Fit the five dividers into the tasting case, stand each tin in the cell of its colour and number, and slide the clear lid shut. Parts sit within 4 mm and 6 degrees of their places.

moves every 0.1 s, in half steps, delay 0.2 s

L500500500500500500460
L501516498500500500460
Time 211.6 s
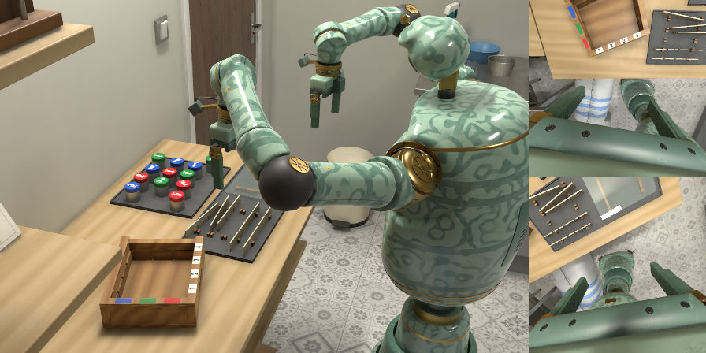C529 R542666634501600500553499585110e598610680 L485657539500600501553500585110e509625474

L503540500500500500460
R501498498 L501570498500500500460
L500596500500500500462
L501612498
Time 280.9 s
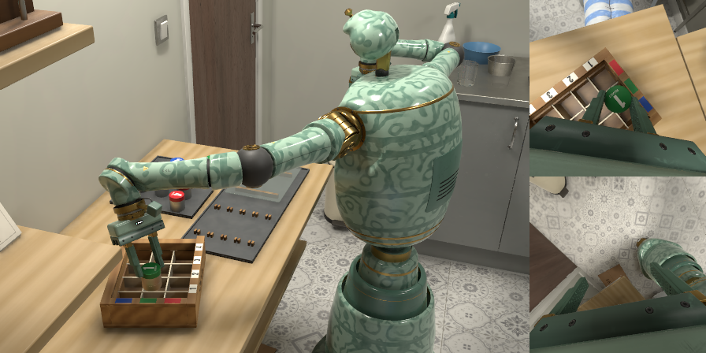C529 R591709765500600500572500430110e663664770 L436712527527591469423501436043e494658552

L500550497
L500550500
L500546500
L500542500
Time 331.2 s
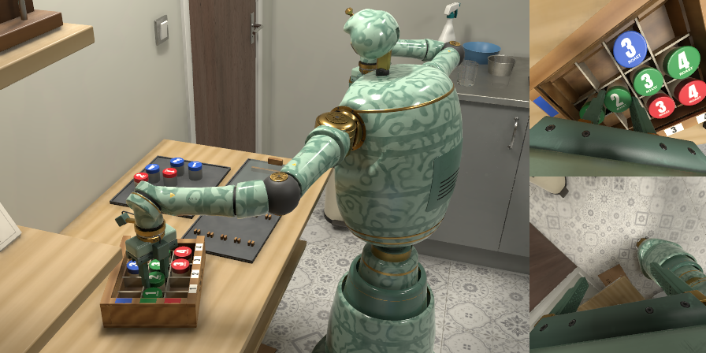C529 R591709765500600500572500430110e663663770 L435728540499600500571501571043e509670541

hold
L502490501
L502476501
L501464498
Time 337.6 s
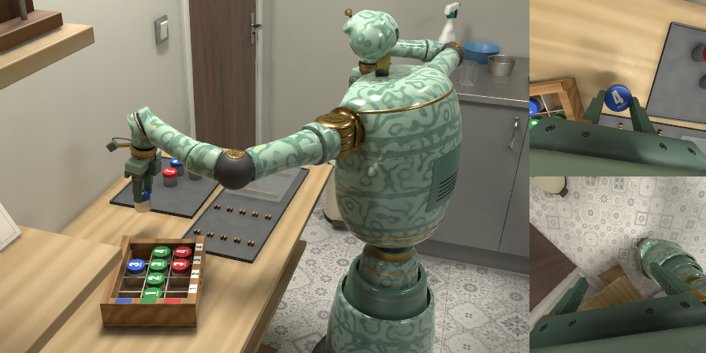C529 R591709765500600500572500430110e663664770 L418712606488599506539499592043e484666561

L512500385499532502500
L511498392500530500500
L508500418500524500500
L505500444500516500500
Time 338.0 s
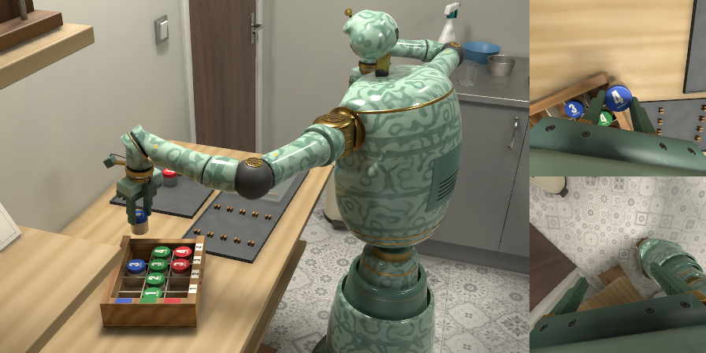C529 R591709765500600500572500430110e663664770 L421712580489599508561500579043e495666551

L502500473497508500500
hold
L502498501500500500500
hold
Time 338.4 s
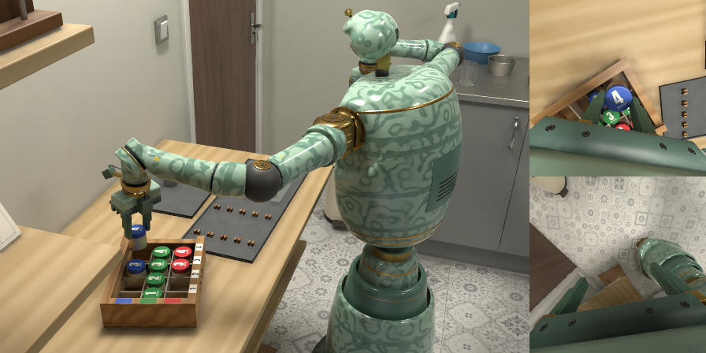C529 R591709765500600500572500430110e663664770 L422712567490599510571500571043e498666548

hold
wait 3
L499498502
hold
hold
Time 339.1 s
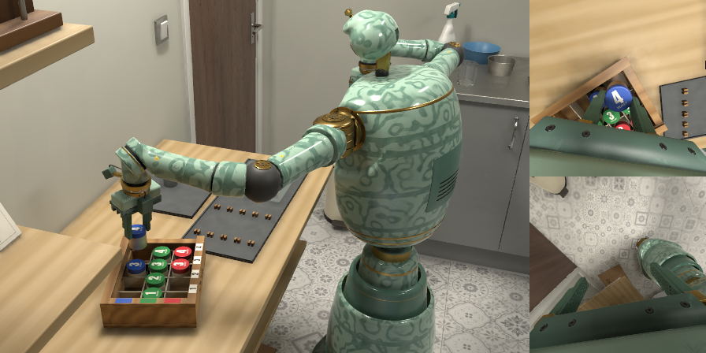C529 R591709765500600500572500430110e663664770 L422712567490599509571500571043e498666548

hold
L504518501
L507538501
L506546499
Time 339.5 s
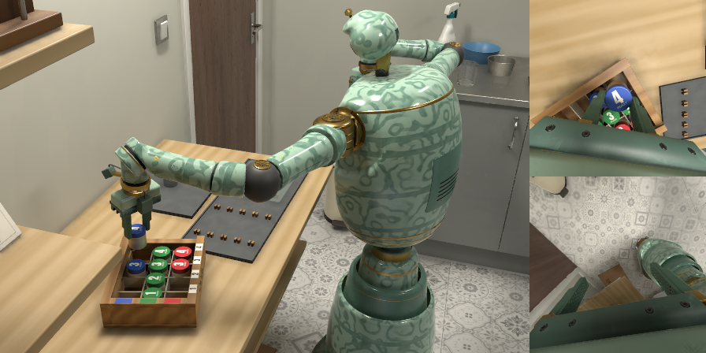C529 R591709765500600500572500430110e663664770 L421712567490599510571500571043e498666548

L503548500e503508497
L501548498e498508499
L500542500e497506500
L500528500
